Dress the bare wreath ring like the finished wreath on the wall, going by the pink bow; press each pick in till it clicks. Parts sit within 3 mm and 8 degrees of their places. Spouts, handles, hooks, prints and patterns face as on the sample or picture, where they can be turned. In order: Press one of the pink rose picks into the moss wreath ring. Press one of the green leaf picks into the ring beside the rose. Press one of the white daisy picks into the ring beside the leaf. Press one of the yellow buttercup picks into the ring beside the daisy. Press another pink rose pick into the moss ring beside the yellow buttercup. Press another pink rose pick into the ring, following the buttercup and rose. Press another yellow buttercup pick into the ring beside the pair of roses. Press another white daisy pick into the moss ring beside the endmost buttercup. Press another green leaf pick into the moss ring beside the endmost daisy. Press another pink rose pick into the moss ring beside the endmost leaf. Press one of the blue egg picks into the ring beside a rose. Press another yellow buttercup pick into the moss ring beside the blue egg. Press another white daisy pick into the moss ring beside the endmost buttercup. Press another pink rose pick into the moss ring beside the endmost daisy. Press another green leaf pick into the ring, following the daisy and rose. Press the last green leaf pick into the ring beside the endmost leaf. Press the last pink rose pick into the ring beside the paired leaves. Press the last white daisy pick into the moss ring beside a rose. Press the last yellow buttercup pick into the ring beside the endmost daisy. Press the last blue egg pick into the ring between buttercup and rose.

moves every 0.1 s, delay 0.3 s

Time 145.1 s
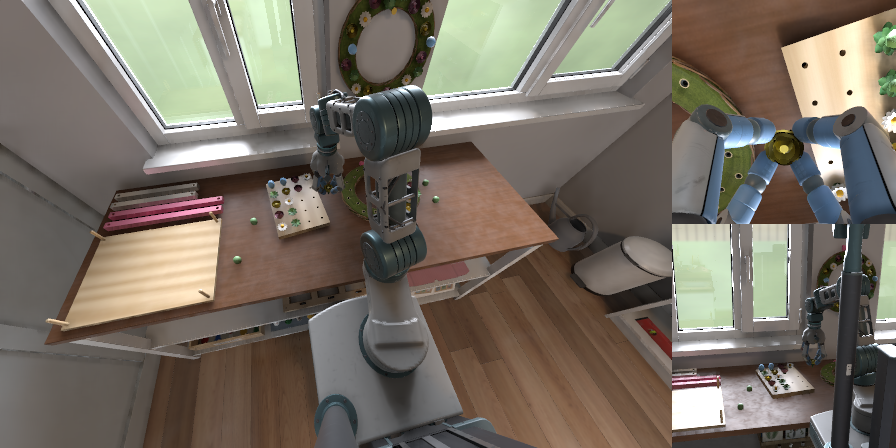C556 R497647392500600501433499574027t500476655i524500656m500522656r479500657e523550332

R552500489500517499500
R553504489500517500500
R550508489500516500500
R537511492499512500500
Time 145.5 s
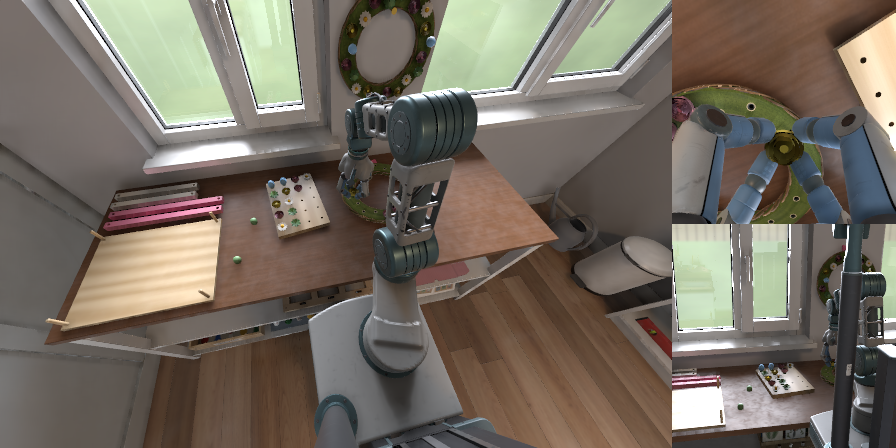C556 R517647387500600500451500587027t500476655i524500656m500522656r479500657e531548327

R521511495499507499500t500516492i467501479r534501478
R509508498500503499500i467501479r534501478
Ri467501479r534501478
Ri467501480r534501478
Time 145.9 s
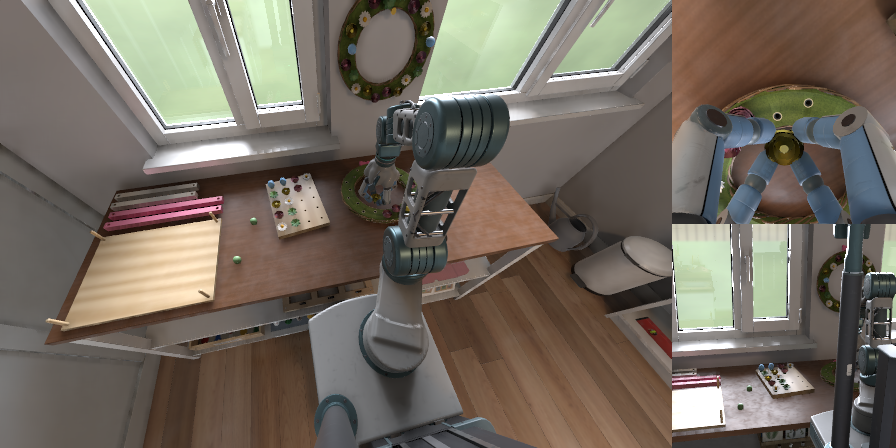C556 R535651383499600500470500595027t500476655i524500656m500522656r479500657e539547322

Ri467502480r534502478
R499502501i467502480r534502478
R501512501i467502480r534502478
R502522502i467502480r534502478
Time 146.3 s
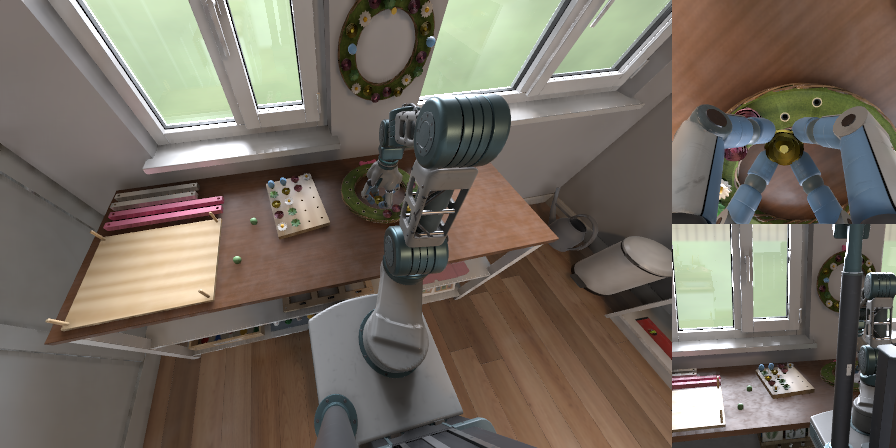C556 R536652383500600500471500596027t500476655i524500656m500522656r479500657e540547322

R502523501i467502480r534502478
R501518501i467502480r534502478
R500514500i467502480r534502478
R500514500i467502480r534502478
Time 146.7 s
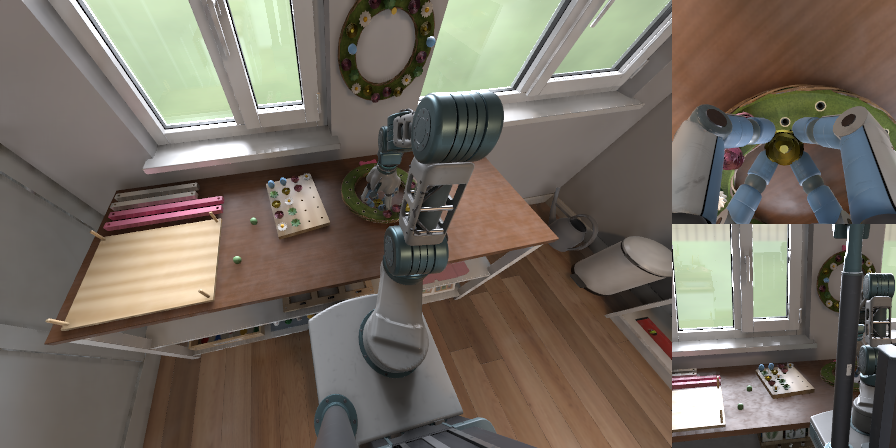C556 R537659383500600500471500596027t500476655i524500656m500522656r479500657e540549328

R500514500i467502480r534502478
R500518500t500515493i467502480r534502478
R501521500t500517491r533500479
R501517501
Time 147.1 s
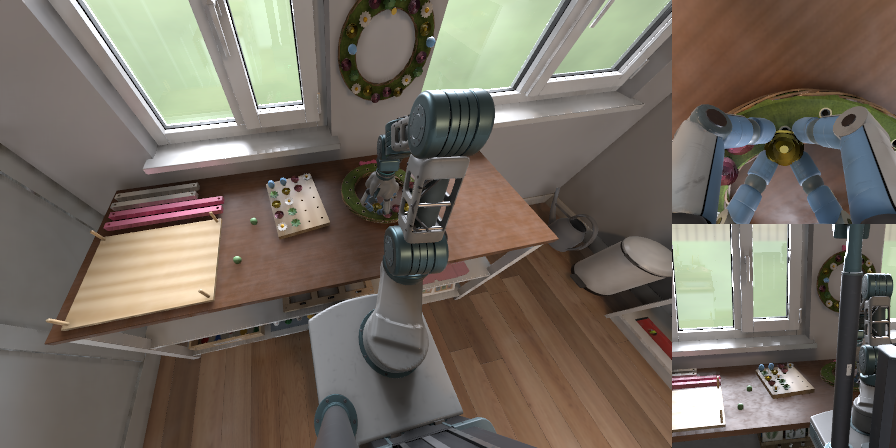C556 R537664384500600500471499596026t500476655i524500656m500521656r479500657e540549331

R501513500
hold
hold
hold
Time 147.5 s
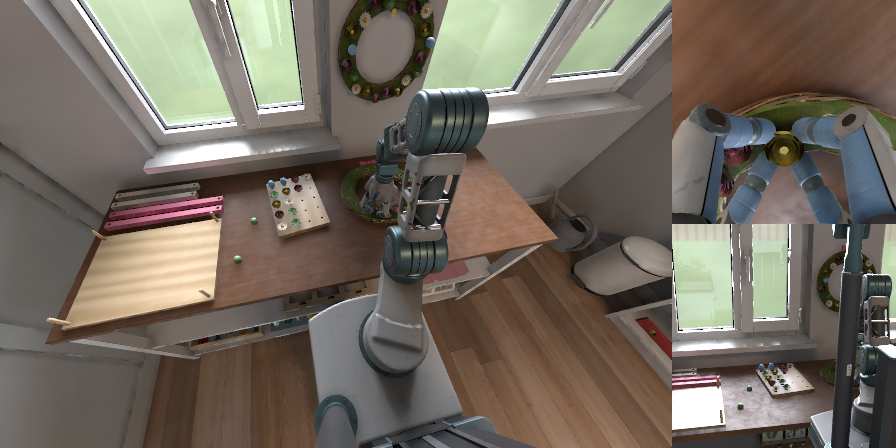C556 R537667385500600501471499596026t500476654i524500656m500521655r479500656e540550335

R501503499
R500496499
R500494500
hold
hold
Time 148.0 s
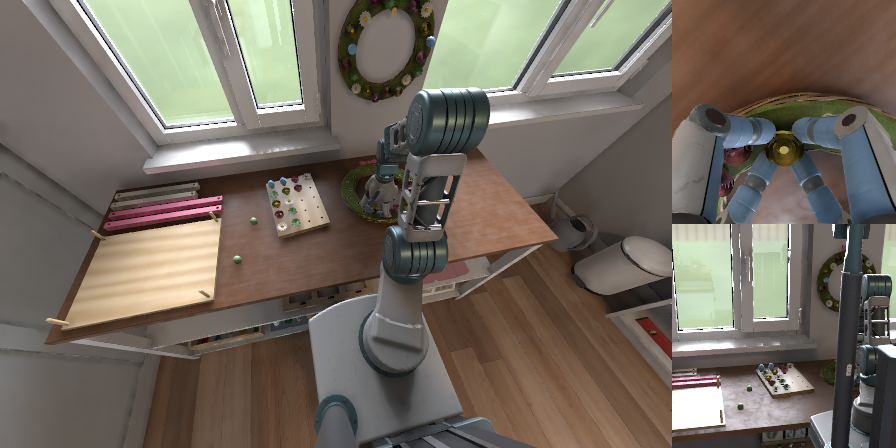C556 R537666383500600500471500596027t500476654i524500656m500521655r479500656e540550332

R500498499
Rt500513494i475500486m500477487r526500485
R500501499t500504498i491500496m500492496r509500496
R500502500t500499500i501500500m500501500r499500500
R500495501t500497500i503500500m500503500r497500500
